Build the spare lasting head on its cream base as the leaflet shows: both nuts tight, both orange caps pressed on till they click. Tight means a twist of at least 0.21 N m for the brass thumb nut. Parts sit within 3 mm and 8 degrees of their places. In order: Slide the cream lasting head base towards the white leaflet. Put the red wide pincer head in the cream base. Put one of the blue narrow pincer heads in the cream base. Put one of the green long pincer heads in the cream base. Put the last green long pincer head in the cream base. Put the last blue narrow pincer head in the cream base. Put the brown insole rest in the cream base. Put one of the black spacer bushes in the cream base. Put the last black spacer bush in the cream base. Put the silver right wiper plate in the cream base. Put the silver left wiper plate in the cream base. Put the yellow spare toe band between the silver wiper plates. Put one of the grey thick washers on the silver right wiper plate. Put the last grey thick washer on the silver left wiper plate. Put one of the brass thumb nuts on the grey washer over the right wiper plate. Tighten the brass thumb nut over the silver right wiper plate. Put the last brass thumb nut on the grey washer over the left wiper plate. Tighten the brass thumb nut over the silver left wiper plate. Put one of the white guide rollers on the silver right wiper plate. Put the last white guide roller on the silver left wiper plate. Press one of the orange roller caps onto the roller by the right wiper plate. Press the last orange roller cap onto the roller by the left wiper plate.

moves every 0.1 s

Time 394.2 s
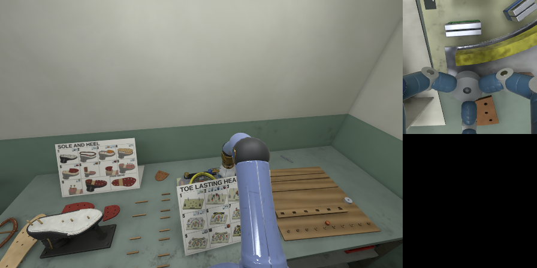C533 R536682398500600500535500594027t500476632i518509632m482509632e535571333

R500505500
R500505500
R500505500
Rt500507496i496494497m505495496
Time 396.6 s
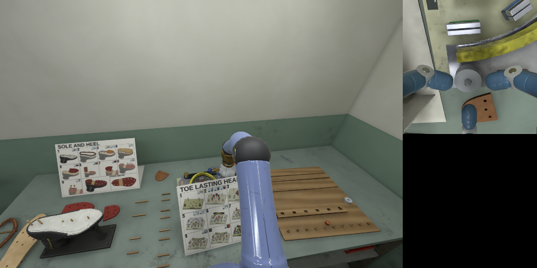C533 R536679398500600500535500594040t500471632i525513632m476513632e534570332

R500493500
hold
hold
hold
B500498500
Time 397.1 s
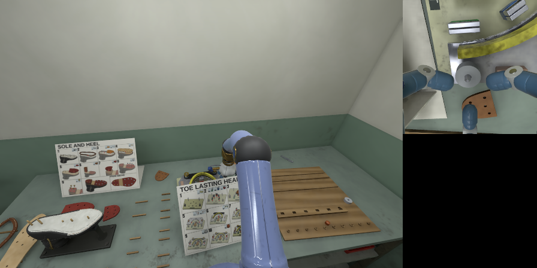C533 R536678398500600500535500594040t500472632i524514632m476514632e534569331

B500491500
R501500500 B501480500
B501469500
B501460500
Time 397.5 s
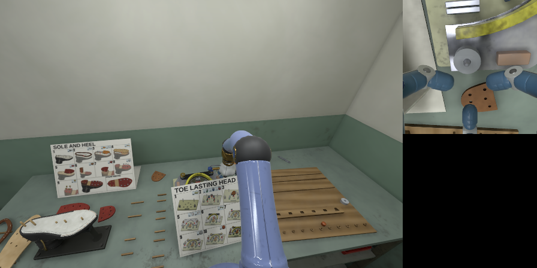C533 R536677398501600500535500594040t500472632i524514632m476514632e537569332

B501453500
B501448499
B501443499
B501442500
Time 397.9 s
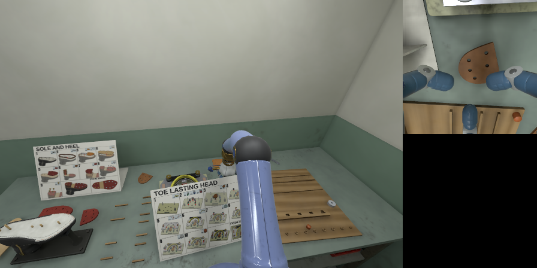C533 R536678398500600500535500594040t500472632i524514632m476514632e534569331

B501443500
B501447500
B502451500
B501458500
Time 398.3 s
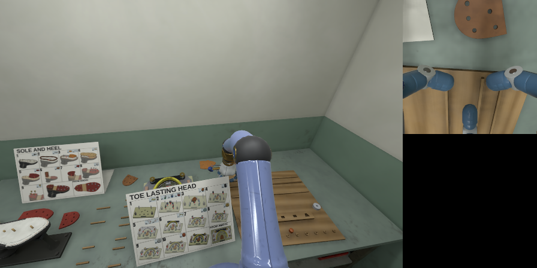C533 R536678398500600500535500594040t500472632i524514632m476514632e534569331

B501467500
B500478500
B500489500
hold
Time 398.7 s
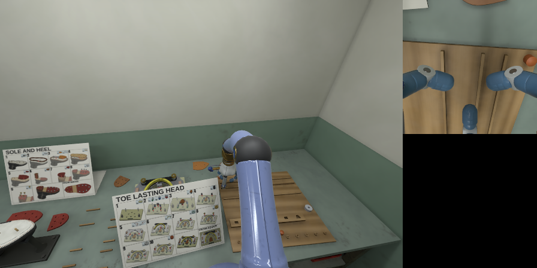C533 R536678398500600500535500594040t500472632i524514632m476514632e534569331

hold
hold
hold
hold
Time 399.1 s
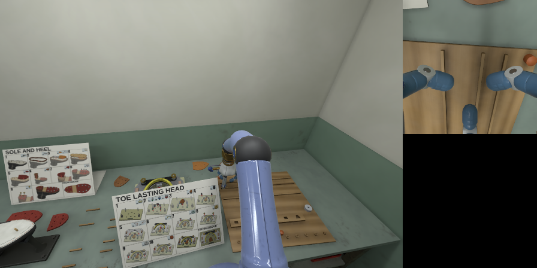C533 R536678398500600500535500594040t500472632i524514632m476514632e534569331

R511500497500499500500t500498500i501501500m499501500
R524500494500498500500i502501500m498501500
R538499491500497500500
R548500489500495500500
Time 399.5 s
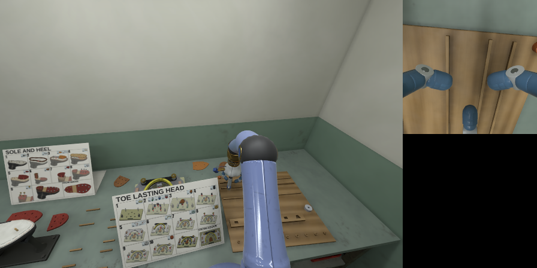C533 R542678397500600500533500594043t500471632i525515632m475515632e539568330

R554500487500495500500
R556500486500495500500
R556499486500495500500
R556500486500494500500
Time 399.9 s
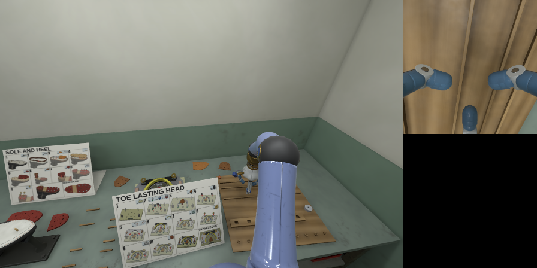C533 R568678391500600500526500597044t500470632i526515632m474515632e551566327

R556500487500494500500
R557500487500495500500
R556499487500495500500
R556500486500495500500
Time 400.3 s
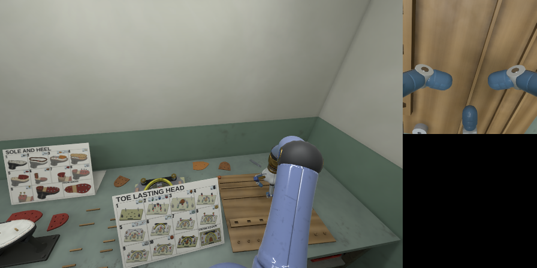C533 R591677385500600500518500598044t500470632i526515632m474515632e563568324

R556500487500495500500
R555500487500495500500
R555501487500495499500
R554502487501495499500
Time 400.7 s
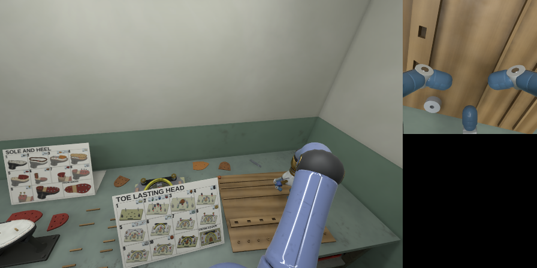C533 R614678379500600500510500599044t500470632i526515632m474515632e575574321

R551504488501495500500
R548507489500496500500
R544512489500496499500
R538516491500496499500
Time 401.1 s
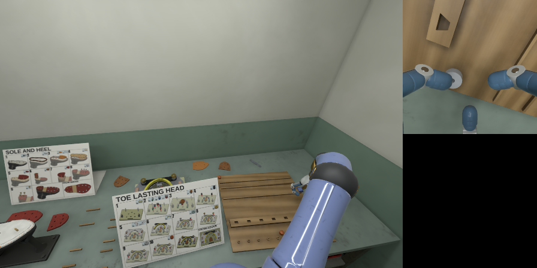C533 R634681375499600500504500600044t500470632i526515632m474515632e586583319

R527519494
R514519497
R505513499
hold
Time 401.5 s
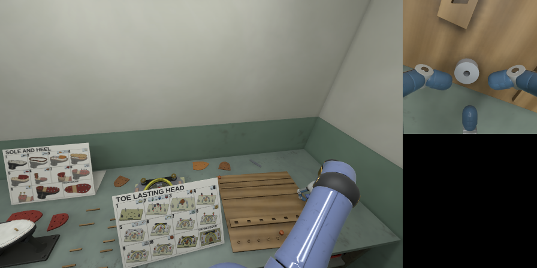C533 R642687373500600499502501600044t500470632i526515632m474515632e591591319

hold
hold
R500508497501499500500
R499517495
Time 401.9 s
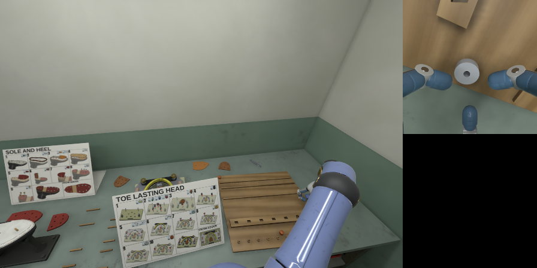C533 R642688373500600500501500600044t500470632i526515632m474515632e591591319

R499521496
R499518499
R500511500
hold
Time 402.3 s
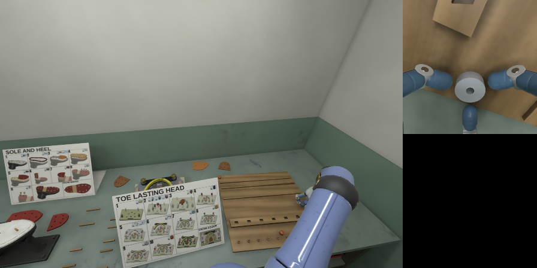C533 R642696371500600500501500600044t500470632i526515632m474515632e592594320

hold
Rt500504500i498499500m502499500
Rt500509500i493496500m507496500
Rt500512500i490494500m510494500
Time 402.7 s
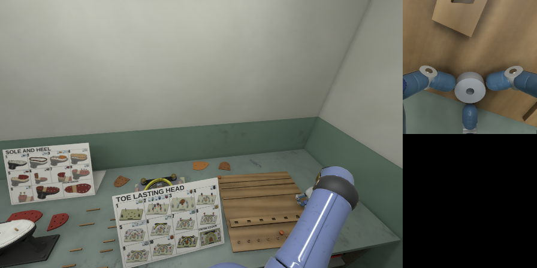C533 R642696371500600501501499600035t500476632i523513632m478513632e592594320

Rt500506500i492496500m507496500
Rt500500499i498499498m502499498
Rt500501497i496498496m504497496
Rt500504496i493496494m508496494
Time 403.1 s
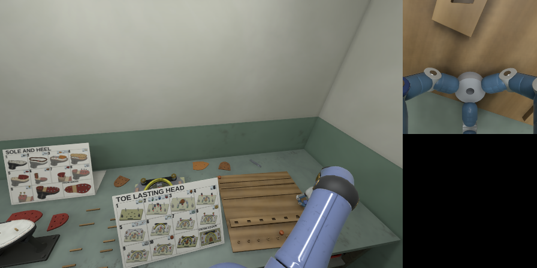C533 R642696371500600501501499600028t500478631i519511631m481511631e592594320

Rt500503498i496497497m505497497
Ri497498498m503498499
Ri496497498
Rm504497498
Rt500504498i495496497m505497497
Ri494496497
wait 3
R500491500t500502499i497497498m502498499
R499481501
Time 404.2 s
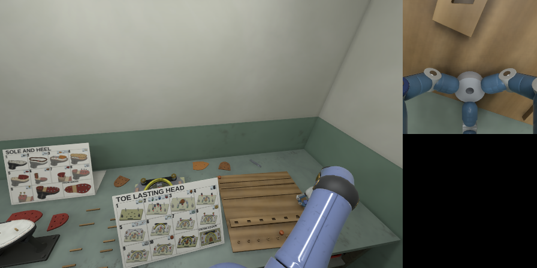C533 R642696371500600500501500600027t500478631i519511631m481511631e592593320

R495468503i498497498
R489460506500499500500
R478458512500497500500t500505498i495496498m505497498
R467463517499496500500t500506498
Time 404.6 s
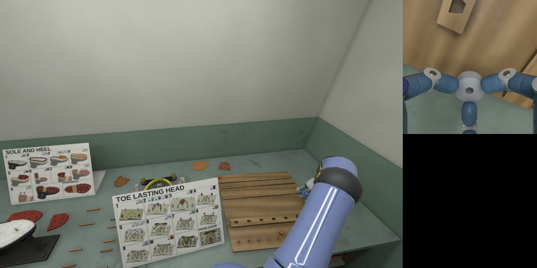C533 R637680374500600501499499600027t500478632i519510631m481510631e587583319

R458473522499496500500t500507497i494495497m506496497
R453483523499496501500i493495496m507496497
R451490524500495501500m507495496
R450495525500495500500i493494495
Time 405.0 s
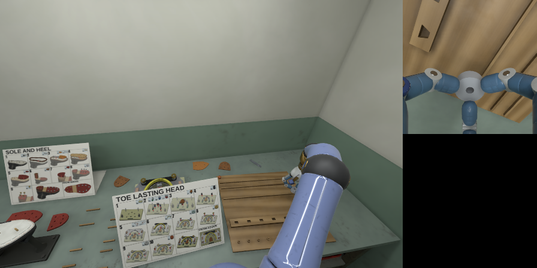C533 R621672382500600500494500600027t500479632i519511632m481510632e577576321

R450498526500495500500
R450500526500495501500
R451500526500495501500
R451500525500495500500
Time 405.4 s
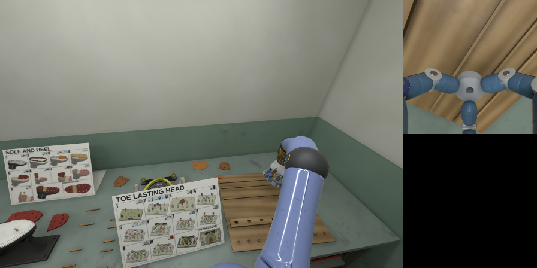C533 R598672394500600500486500599027t500479632i519510632m481510632e568574327

R450500525500495500500
R449500526500495501500
R449500526500495501500
R450500526500495500500
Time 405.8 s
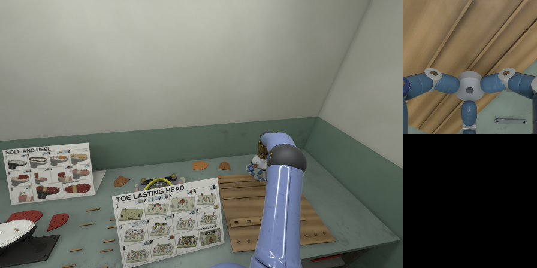C533 R577672405500600500479500598027t500479632i519510632m481510632e558577333

R450500525500495500500
R450499525501494500500
R449500522501494500500
R447500520500495500500
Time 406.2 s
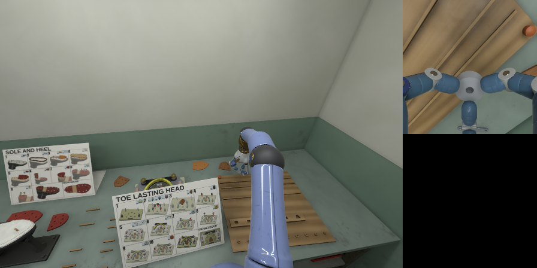C533 R556672415500600500471500596027t500479632i519510632m481510632e548583338

R446500515500495500500
R446500510500495500500
R445499505501494501500
R444500501501494501500
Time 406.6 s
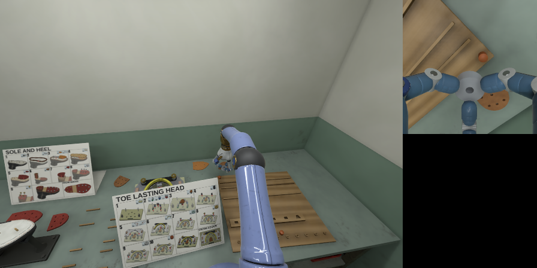C533 R533672420500600500464500593027t500479632i519510632m481510632e536587342

R444499496500494500500t500507496i494494496
R444500491500494500500
R445500486500495500500
R448500482500495500500
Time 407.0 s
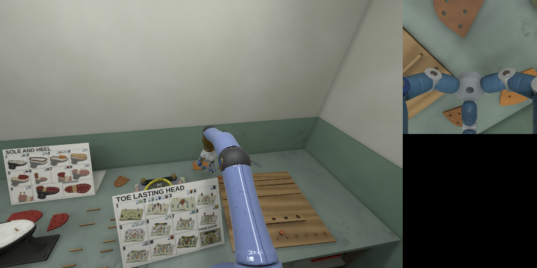C533 R513672418500600500457500590027t500479632i519510632m481510632e525585340

R450499478500495500500
R450499476500495501500e481487490
R450499474500495501500e481488490
R450500474500495500500e479491490
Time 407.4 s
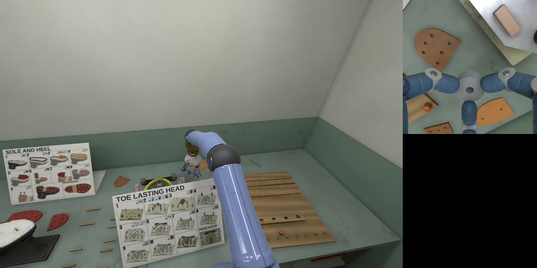C533 R489672407500600501450499587027t500479632i519510632m481510632e516580336

R450499473500495500500
R450500473499495500500
R450500474499495500500
R450500474500495500500
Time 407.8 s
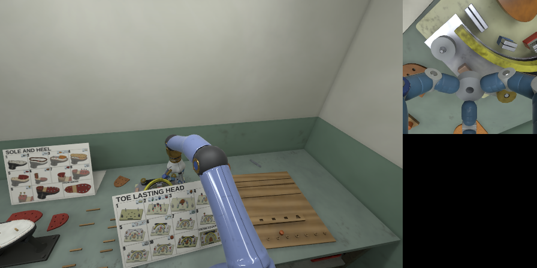C533 R468672396500600500444500583027t500479632i519510632m481510632e506578332

R451499474500495501500
R451499474500495501500
R451500475500495500500
R452501475500495500500
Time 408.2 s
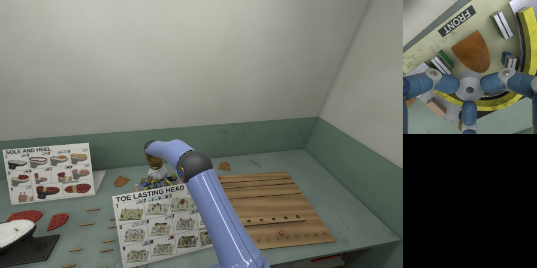C533 R450672387500600500439499579027t500479632i520510632m481510632e496580327

R454502476500495500500
R456503477500495501500
R458505479500495501500
R463507481500496500500
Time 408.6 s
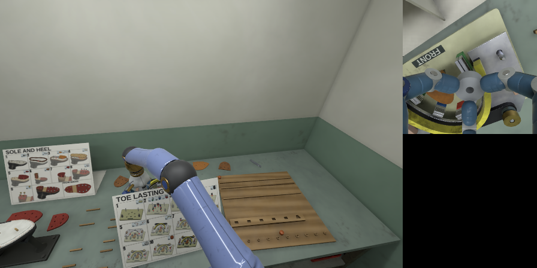C533 R431673377500600500433500574027t500479632i520510632m481510632e486585323

R472511485
R481513490500498501500
R491508496500499501500
hold
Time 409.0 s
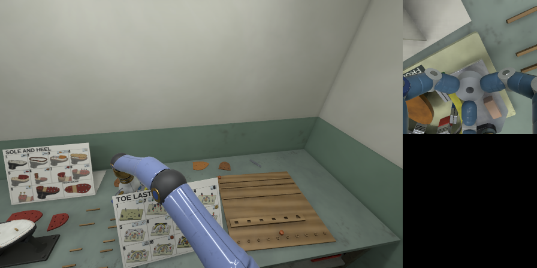C533 R420677371500600500430500572027t500479632i520510632m481510632e480591322

R500500500
hold
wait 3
R501500500m506494496
hold
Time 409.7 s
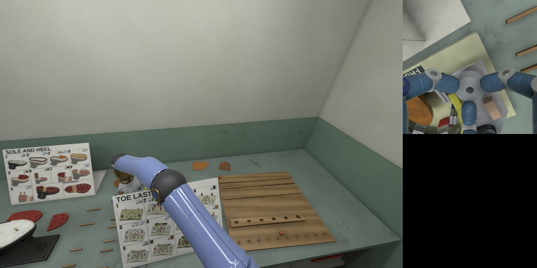C533 R420677372500600500430500572027t500479632i520510632m481510632e480591322

hold
hold
R500499501
R499499503
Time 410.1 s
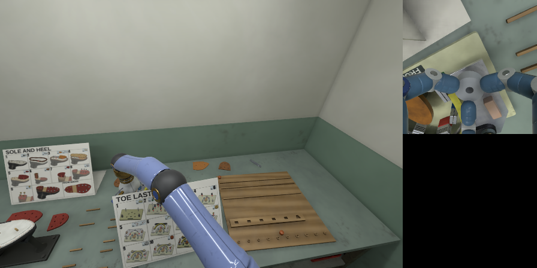C533 R420677372500600500430500572027t500479632i519510632m481509632e480591322

R497499505
R497499505501500500500
R497499505
R498500504
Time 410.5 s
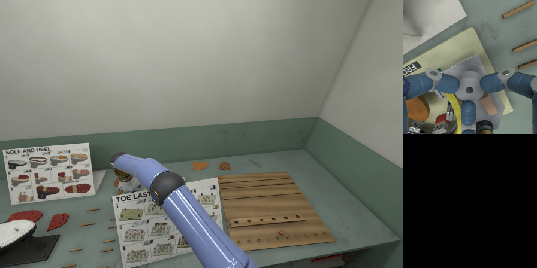C533 R419677374500600501431499572027t500479632i519510632m481509632e479594322

R499503503
R500505501
R500505500
R500505500
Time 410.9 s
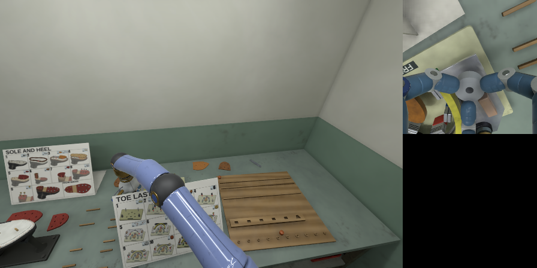C533 R418679375500600501431499572027t500479632i519510632m481509632e478596322

R500506499
R500507499
R501506499t500507495i495495497m508496495
R501506499
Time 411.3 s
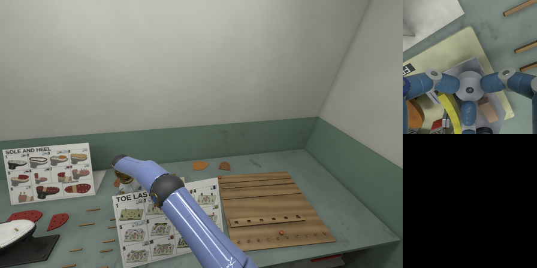C533 R418681375500600501431499572027t500479632i519510632m480509632e478597323

R501506499
R500505499
R500505499
R500504499
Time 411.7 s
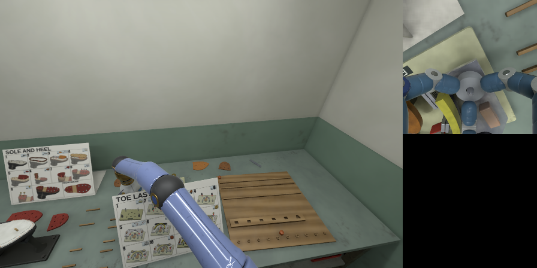C533 R418683375500600501431499572027t500479632i520510632m481510632e478598323

R500503499
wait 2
Rt500505497i495496497m506496497
Rt500502499i498498499m502498499
Rt500499500i501500500m499500500
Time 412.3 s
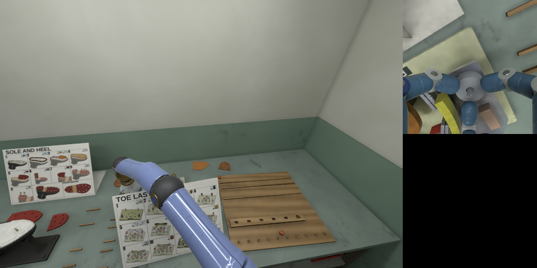C533 R418684375500600501431499572027t500479632i520510632m481510632e478599323

Ri501501500m499501500
Rt500497500i502501500m498501500
Rt500497500i503502500m498502500
Rt500495500i504502500m496503500
Rt500496500i503502500m496503500
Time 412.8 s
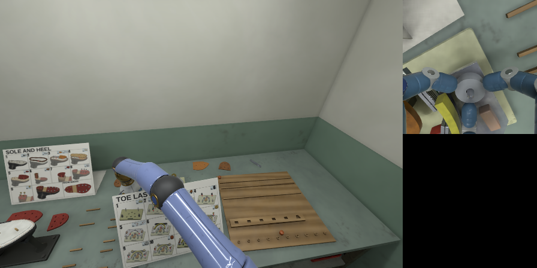C533 R418684374500600501430499572034t500476632i522512632m478512632e478599323

Rt500497501
Rt500498501i501502501m499501501
R501498500
R501491500i500501500
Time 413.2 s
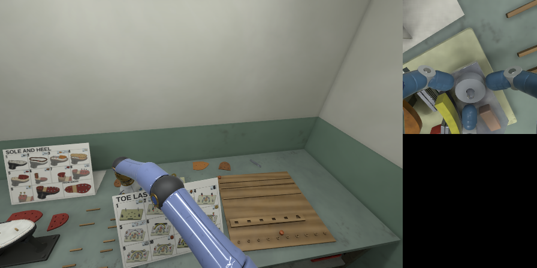C533 R418684374500600501431499572040t500472633i524514633m475514633e478598323

R500482500
R500470500
R501460500t500503500i498499500m502499500
R506452499t500501499i499499499m502499499
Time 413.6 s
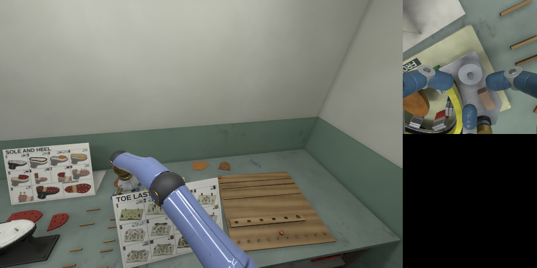C533 R418675374500600501431499572040t500472633i524514632m475514633e479593322

R511447497500501500500t500503499i496498499m505498498
R519447496500503500500t500504500i497498500m504498500
R525447495499504499500t500501499i498499499m502499499
R529450495499504499500t500500501i500500501m500500501
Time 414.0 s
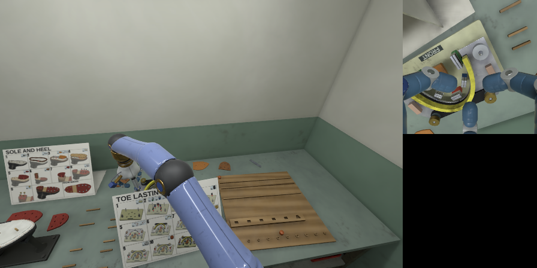C533 R425651373499600502433498574031t500476632i521512632m480512632e486577318

R530451494499503499500t500499500i499500500m501499500
R531452494500504500500t500503499i496498498m504497498
R531452494499504499500t500501500i499500500m500499500
R532452494499504499500t500503499i497498499m503498499
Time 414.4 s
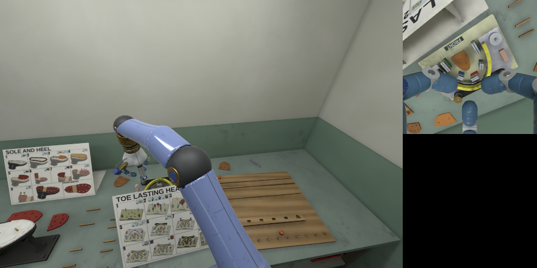C533 R438631371499600502437498578028t500477632i518511631m482510631e496563313

R533453494499504499500t500500501i501500502m498501502
R536454493499505499500m499501501
R539458492499505499500
R543465492499505500500i501501500
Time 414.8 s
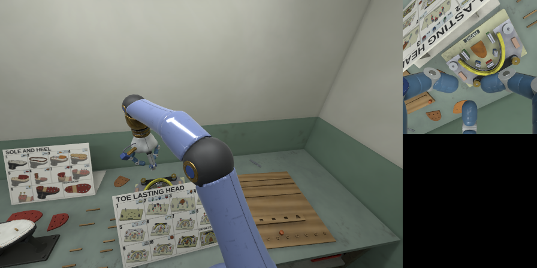C533 R452612368500600501442499581029t500477632i519511633m481511632e507552306

R549471491500506500500
R553481490500507499500
R555490490499507499500
R555501490499507499500
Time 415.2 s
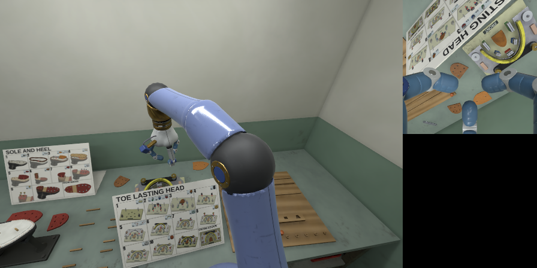C533 R473604364499600502449498586029t500477632i520512632m481511632e519543295

R555509490499508499500
R555516489499508499500
R552521490499507499500
R551524491499506499500
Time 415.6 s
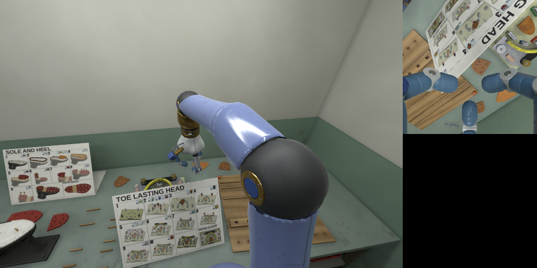C533 R496610359500600501459499591029t500477632i520512632m481511632e527538284

R550526490500506500500
R550526490500507500500
R550525490500507499500
R550525491499506499500
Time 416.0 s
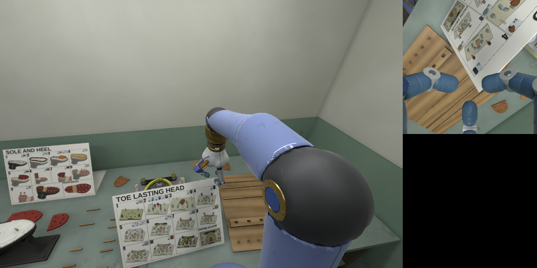C533 R517620355500600501467499595029t500477632i520512632m481511632e532537278

R550526490500506499500
R549526490500507500500
R549526490500507500500
R550526490500506499500
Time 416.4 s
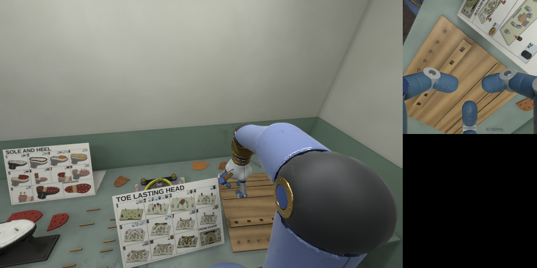C533 R537631351499600501476499597029t500477632i520512632m481511632e535536276

R551526490500506499500
R550525490500507499500
R550525491500507499500
R550525491500506499500
